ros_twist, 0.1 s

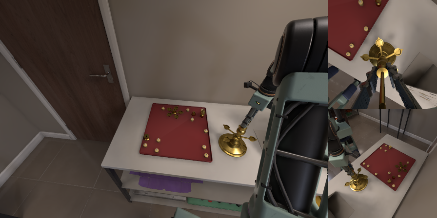R 554 -39 211, 0 1 -100, 90 -43 0, 27. Camera -4 166 727, 66 27 -70, 38 -93 0

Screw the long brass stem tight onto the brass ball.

twist: {linear: {x: 0.000, y: 0.000, z: 0.000}, angular: {x: 0.00, y: -0.01, z: -2.14}}
gripper: {position: 0.000}
